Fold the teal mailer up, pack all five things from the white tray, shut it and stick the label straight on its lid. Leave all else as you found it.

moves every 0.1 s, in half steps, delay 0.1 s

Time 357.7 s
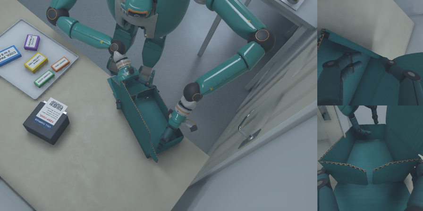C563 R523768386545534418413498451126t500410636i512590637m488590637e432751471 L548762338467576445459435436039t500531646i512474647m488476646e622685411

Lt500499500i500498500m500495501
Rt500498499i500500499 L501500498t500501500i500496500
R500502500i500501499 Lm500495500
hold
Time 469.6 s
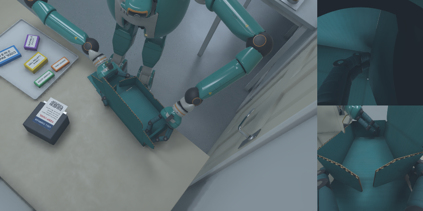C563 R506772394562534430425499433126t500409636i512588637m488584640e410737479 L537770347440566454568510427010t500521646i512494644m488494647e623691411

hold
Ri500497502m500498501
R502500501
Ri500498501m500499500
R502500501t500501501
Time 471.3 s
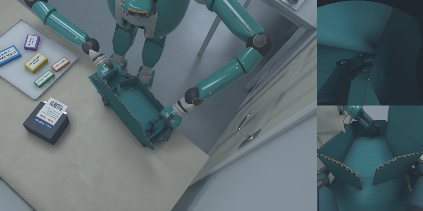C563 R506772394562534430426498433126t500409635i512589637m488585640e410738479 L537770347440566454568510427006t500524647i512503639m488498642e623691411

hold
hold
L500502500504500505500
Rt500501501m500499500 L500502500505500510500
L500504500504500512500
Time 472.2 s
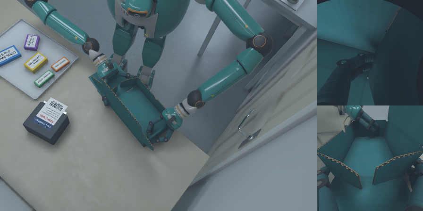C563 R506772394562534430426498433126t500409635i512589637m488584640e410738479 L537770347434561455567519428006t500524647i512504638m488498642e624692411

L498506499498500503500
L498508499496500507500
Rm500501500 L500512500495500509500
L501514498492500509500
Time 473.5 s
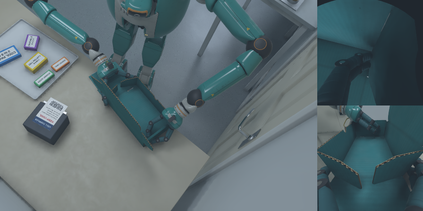C563 R506772395562534430426498433126t500409636i512589637m488585640e410738479 L537770347434558452568518429013t500525647i512495644m488494645e627699414

Li500502500
hold
hold
Li500508496
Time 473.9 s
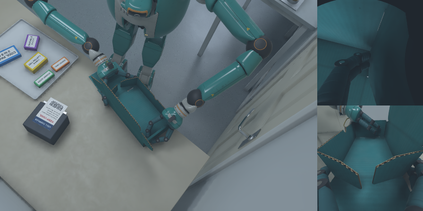C563 R506772395562534430426498433126t500409635i512589637m488585640e410738479 L537770347434558452568518429014t500525647i512494646m488493646e627699414

Li500510494m500502499
Li500512493m500503499
Li500512493m500501500
Li500512493
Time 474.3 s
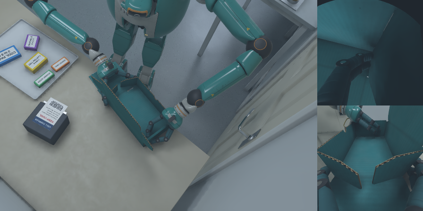C563 R506772395562534430426498433126t500409635i512589637m488585640e410738479 L536770347434558452568518429009t500525647i512501641m488495645e627699414

Li500509494
hold
hold
L499516497
L500518496496502510500
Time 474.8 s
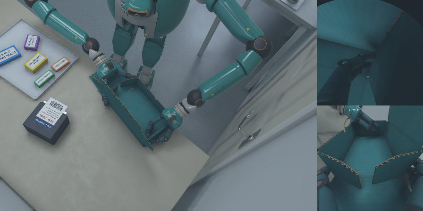C563 R506771395562534430426498433126t500409635i512588637m488585640e410738479 L536770347434557452567519428009t500525647i512504640m488494646e627699414

L500522496
L499524495494504510500
L499526495
hold
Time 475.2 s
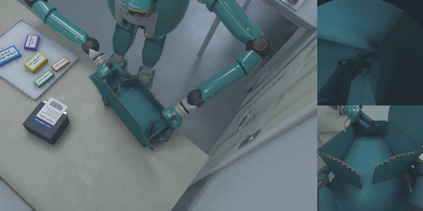C563 R506771395562534430425498433126t500409636i512588637m488585640e411738479 L536770347433557452567518428009t500525647i512504640m488494646e627700414

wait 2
R502500497
hold
R504500498
R504500498
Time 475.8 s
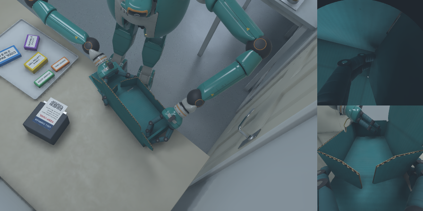C563 R506772395562534430425498433126t500410636i512589637m488585640e411738479 L536770347433557452567518428009t500525647i512504640m488494646e627700414

R504500498
R504500498m500503497
L498524492495502511500
Rm500503498
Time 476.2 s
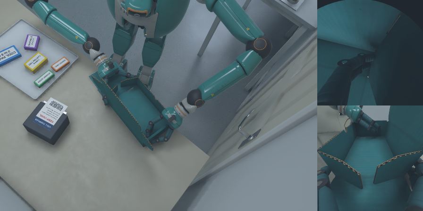C563 R507771395562534429425498433126t500410636i512590637m488587638e411738479 L536770347434557452567518428009t500525647i512504640m488494646e627700414

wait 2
Rt500497498i500501499m500503498
hold
Ri500501499
Rt500499499i500501499
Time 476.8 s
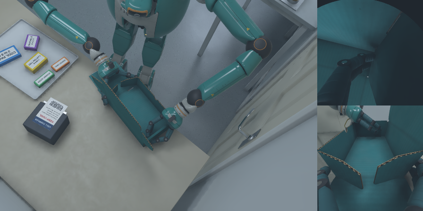C563 R507771395562534430426498433126t500407634i512591635m488591636e411738479 L536770347433557452567518428009t500525647i512504640m488494646e627700414

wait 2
R501502494
R502502492
R504502490
R503502488 L499526495
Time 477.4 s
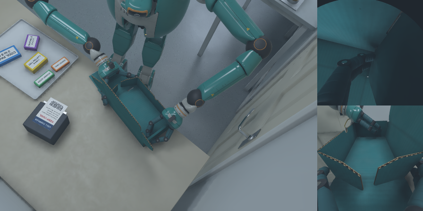C563 R507771395562534430426498433126t500407634i512592635m488591635e411738478 L536770347433557452567518428009t500525647i512504640m488494646e627700414

R502502489
R501502494
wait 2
Ri500499501
hold
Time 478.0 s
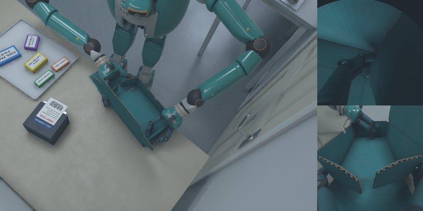C563 R508771393562534429425498433126t500407634i512592635m488591635e412738477 L536770347433557452567518428009t500525647i512504640m488494646e627700414

R501504494
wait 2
Ri500498501
hold
Rt500505504i500500499m500494504 L499524495
Rt500506504i500501499 L499518495496502510500
Rt500504502i500497502m500496502 L499512497497502505500
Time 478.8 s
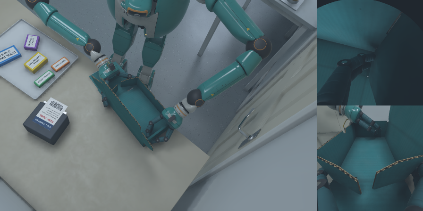C563 R508772393562534430426498433126t500408635i512592635m488589637e412738477 L536770347434557452568518428009t500525647i512504640m488494646e627700414

Rt500511506i500490506m500492504 L499506497498502503500
Rt500519509i500483509m500486506 L498500499501502503500
Rt500521510i500481509m500484506 L497500501502502501500
Rt500521509m500485506 L496500502505504499500
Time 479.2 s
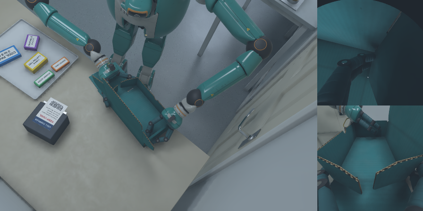C563 R508772393562534430426498433126t500413637i512586638m488583640e412738477 L536770347435559452568518429009t500526647i512505639m488494646e627698413

Rt500520509m500486506 L495502504508504495500
Ri500490505m500486506 L497502501508504495500
hold
hold
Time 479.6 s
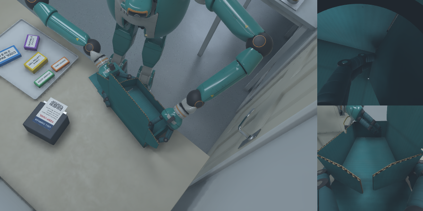C563 R508771393562534430426498433126t500413637i512584639m488582641e412738477 L536769347435563456567519428009t500526647i512505639m488494646e621689410

hold
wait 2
Rt500510505i500495503m500493503
R503502499t500501500i500500501m500500501
hold
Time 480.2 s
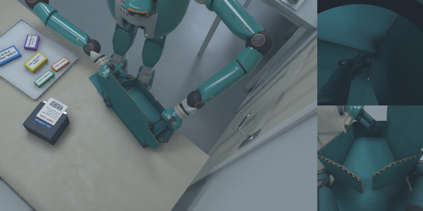C563 R508771393562534430426498433126t500412637i512585638m488583640e412738477 L537770347435563456567519428009t500526647i512505639m488494646e621689410

Rt500501501i500498501m500499501
hold
Rm500497501
Rt500503502i500497501m500497501
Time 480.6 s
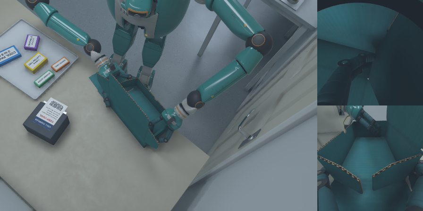C563 R508771393562534429425498434126t500410636i512585638m488583640e412738477 L537770347436563456567519428009t500526647i512505639m488494646e621689410

Rt500504502m500497501
Rt500505503i500497502m500497501 Lt500501500i500493505m500498501
Rt500505503i500497502m500497501 Lt500501500i500491506
Rt500505503i500496502m500496501 Lt500499500i500489506
Rt500506503 Lt500498500i500490505
Rm500496502 Li500493504
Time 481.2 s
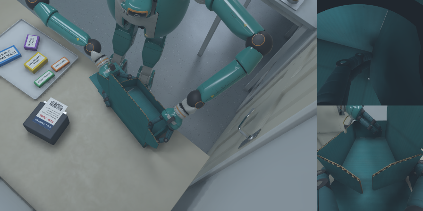C563 R508771393562534429425498433126t500411636i512585638m488583640e412738477 L536770347435563457567519428017t500528648i512495645m488493646e621689410

R500502500t500507503i500496502 Li500499502
Rt500502501i500503499m500504499
Rt500504502i500501500m500501500
Rt500508504i500496502m500496502 L500502500
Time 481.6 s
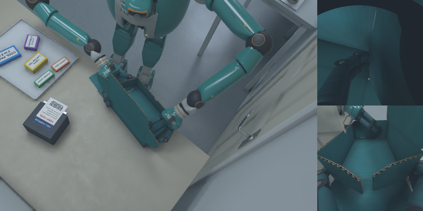C563 R508772393562534429425498433126t500412636i512587637m488585639e412738477 L536770347435563457567519428020t500528648i512491648m488492647e621689410

Rt500509506i500492505m500491504
Rt500508505m500492504
Rt500508505i500493504
Rt500507504i500495502m500496502
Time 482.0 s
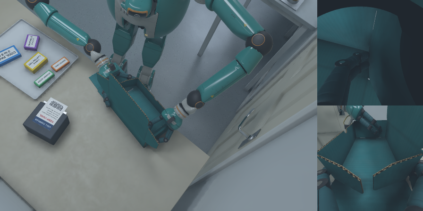C563 R508772393562534430426498433126t500412637i512586638m488584640e412738477 L536770347435563457567519428020t500528648i512491648m488492647e621689410

Rt500504502i500498501m500498501
Rt500502501i500500501m500499500
R503502499t500499500i500501500m500501500
Rt500498499i500502499m500502499
Rt500498499
Rm500500499
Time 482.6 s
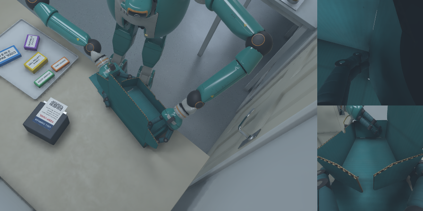C563 R508772393562534430426498433126t500409635i512590636m488586639e412738477 L536770347435563457567519428020t500528648i512491648m488492647e621689410

Rt500501500
Ri500498501
Ri500497501
hold
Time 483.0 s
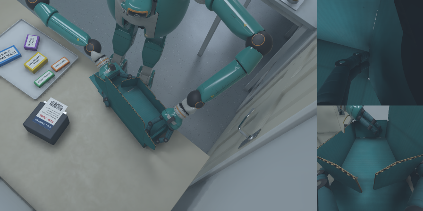C563 R508772393562534430425498433126t500409634i512590635m488586638e412738477 L536770347435563457567519428019t500528648i512491648m488492647e621689410

Rt500502500
Rt500502501i500497502
Rt500502501i500497502
Rt500500501i500500501m500503499
Rt500503502i500497502m500500501
Rt500507504i500494503m500497502
Rt500505503i500495503m500497502
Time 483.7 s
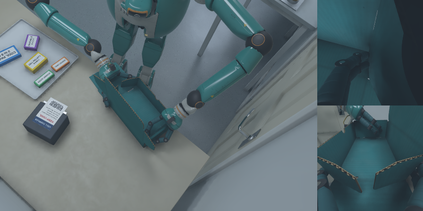C563 R508772393562534430425498433126t500409635i512590636m488587638e412738477 L536770347435563457567519428019t500528648i512491648m488492647e621689410

R500498500
R499498502t500502502i500498502m500501500
Rt500501500i500499501
Rt500499500m500501499
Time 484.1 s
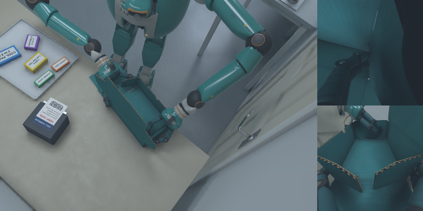C563 R508772393562534430426498433126t500410635i512590636m488587638e412738477 L536770347435563457567519428019t500528648i512491648m488492647e621689410

Ri500499501m500501499
Rt500499500
Rm500502499
Ri500499500 L498502499
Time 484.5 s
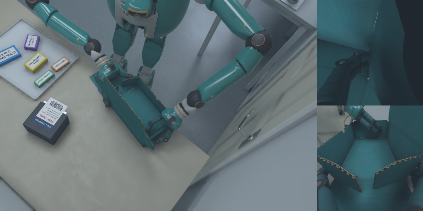C563 R508772393562534430425498433126t500408635i512591636m488588637e412738477 L536770347435563457567519428019t500528648i512491648m488492647e621689410

hold
hold
Li500506496m500506496
Rt500500499 Lm500507495
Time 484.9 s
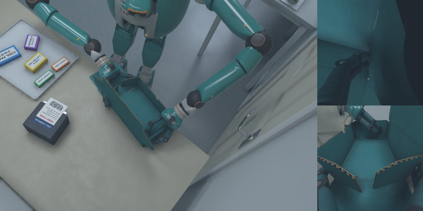C563 R508772393562534430425498433126t500408635i512591635m488589637e412738477 L536770347435563457567519428019t500528648i512492648m488492646e621688410

Lm500508495
L499500497i500501499m500509494
Ri500499501 Li500503499
Rt500503503i500497503m500498501 Li500503498m500508497
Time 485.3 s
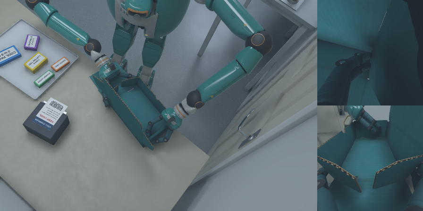C563 R508772393562534430425498433126t500407633i512591635m488589637e412738477 L536770347436563457567519428014t500528648i512496645m488497642e621688410

Rt500506504i500495503m500496502
Rt500505503i500495503m500497501
Rt500504503i500495503m500497502
Rt500502501i500497502m500499500
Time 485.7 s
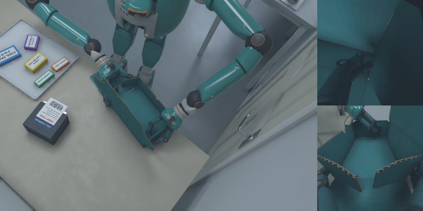C563 R508771393562534430426498433126t500409635i512590636m488586638e412738477 L536770347435563457567519428012t500528648i512499643m488499643e621688410

Rt500501501i500498502m500501500
Ri500498501
Rt500501500i500498501
Rm500501499
Rt500501500
L499500497
Rt500502502i500497502m500499501
Rt500504503i500495503m500497502
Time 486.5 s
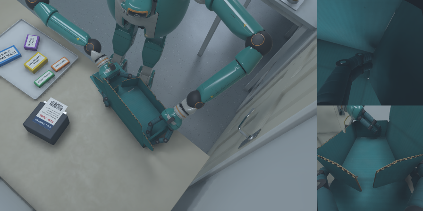C563 R508771393562534430425498433126t500409635i512590636m488587638e412738477 L536770347436563457567519428012t500528648i512499643m488499643e621688410

hold
Ri500496502
Rt500502501i500495505m500499500
Ri500495505
hold
Ri500494505
hold
Ri500494505
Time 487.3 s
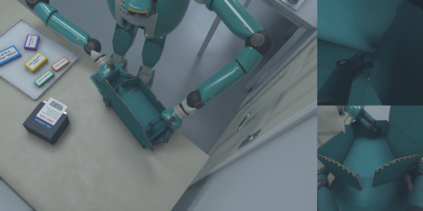C563 R508771393562534429425498434126t500409635i512591637m488585639e412738478 L536770346436563457567519428012t500528648i512499643m488500642e621688410

hold
hold
hold
Lm500492503
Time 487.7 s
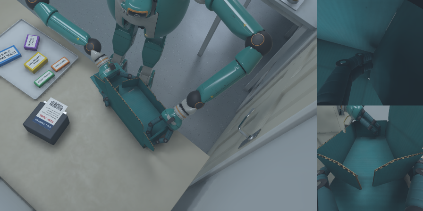C563 R508771393562534429425498434126t500409635i512592637m488585639e412739478 L536770347436563457567519428013t500529648i512499643m488500642e621688410

Lm500487505
Lm500486505
Lm500493502
Li500506495m500508495
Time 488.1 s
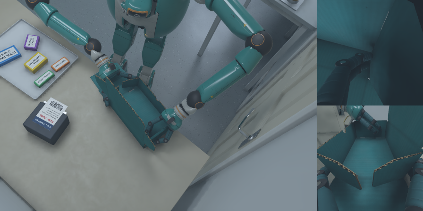C563 R508771393562534429425498434126t500409635i512592638m488585639e412739478 L536770346436563457567519428019t500529648i512498643m488488647e621688410

Li500507495m500512495
Lm500512494
Li500503498
Li500501499
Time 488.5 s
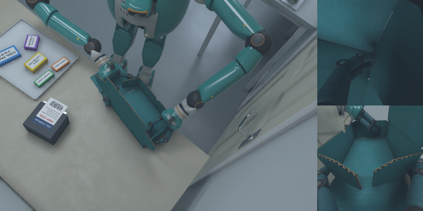C563 R508771393562534429425498434126t500409635i512592638m488585639e412739478 L536770346436563457567519428012t500529648i512502640m488499642e621688410

Lm500503498
Lm500505497
hold
Lm500502499
Li500502498m500502499
Li500503497m500503498
Li500504497m500504498
Lm500505497
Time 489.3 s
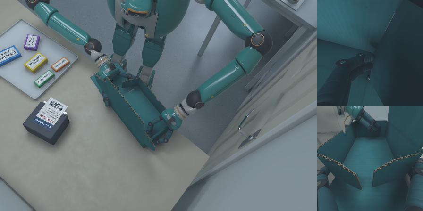C563 R508771393562534429425498434126t500409635i512592638m488585639e412739478 L536770347435563457567519428011t500529648i512503638m488500641e621688410

Li500502498m500506497
hold
hold
Lm500499500
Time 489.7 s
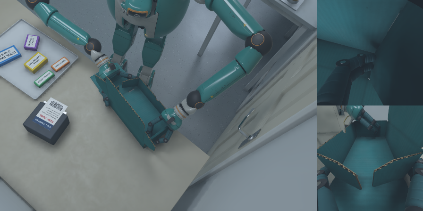C563 R508771393562534429425498434126t500409635i512592638m488585639e412739478 L536770347435563457567519428009t500529648i512504637m488502640e621688410

Li500510492m500510493
Li500513490
hold
Lt500495499i500512490m500506496
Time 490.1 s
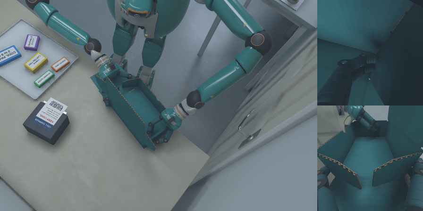C563 R508771393562534429425498434126t500409635i512591638m488585639e412739478 L536770347435563457567519428006t500531648i512510633m488505637e621688410

Li500512489m500503497
Lt500493499m500503498
Lm500502498
hold
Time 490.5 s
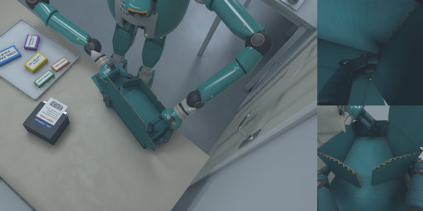C563 R508771393562534429425498433126t500409635i512590639m488585639e412738478 L536770347436563457567519428007t500532648i512511632m488506637e621688410

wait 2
L497504501503504502500
Ri500495503 L500502500502506504500
Ri500494503 L500502500502506504500m500503498e464462485
Ri500495503 L501500498504508505500m500504497
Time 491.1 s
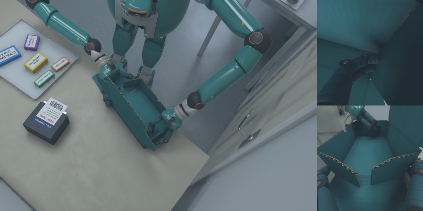C563 R508771394562534429425498433126t500409635i512588640m488585639e412738477 L536770347433563459565521427007t500533648i512512631m488506636e616682408

L501500498504508505500m500505496
Rt500503502 L501500498505508503500m500506495
Rt500502501i500497502 L502500501505508503500i500509491e484492495
L500500500503508502500
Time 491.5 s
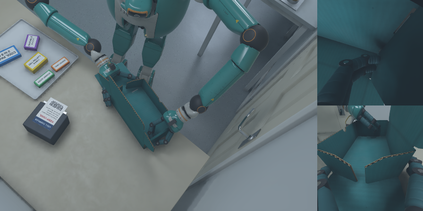C563 R508771393562534430426498433126t500411636i512584643m488585639e412738477 L536769346430562465560524424007t500534648i512512631m488507635e610677405

L502500501
L500500500501502503500
hold
hold
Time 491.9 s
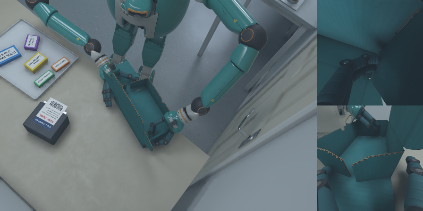C563 R508772393562534430426498433126t500412636i512582644m488585639e412738477 L537769347428561467558526422007t500534649i512513631m488507635e609677405

R489498522e484494514
R477496542
R474496550
R478494548
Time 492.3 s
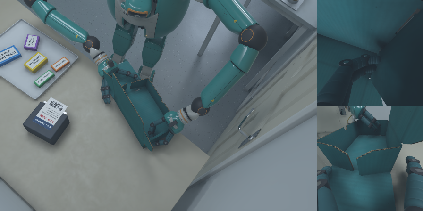C563 R505771399562534430425498433126t500412636i512582644m488585639e407738483 L537769347428562467558526422007t500534649i512513631m488507635e609677405

R492496547
R510498546
R527498540
R537498535e515522502
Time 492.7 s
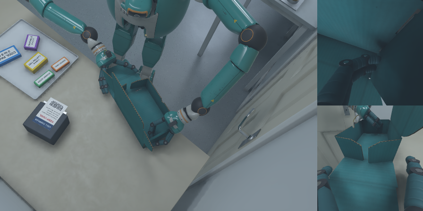C563 R505770410562534430425498433126t500412636i512582644m488585639e406741490 L537769347428561467557526422007t500534649i512513630m488507635e609677405

R534504525
R525510517
R513514510
R507514504
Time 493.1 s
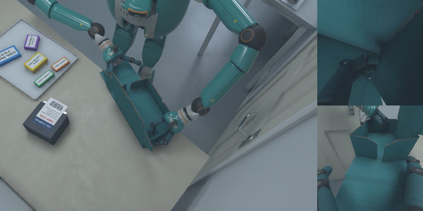C563 R511771415562534430425498433126t500412636i512582644m488585639e409745490 L537769347428561467558526422007t500534649i512513630m488507635e609677405

R502514501
R500512500
hold
hold
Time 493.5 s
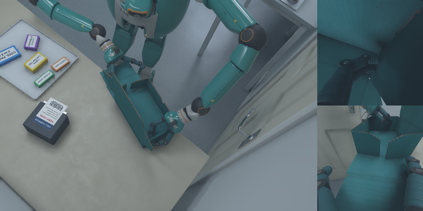C563 R512774415562534430426498433126t500412636i512582644m488585639e409747491 L537769347428561467557526422007t500534649i512513630m488507635e609677405

hold
R500506500
R500510500
hold
hold
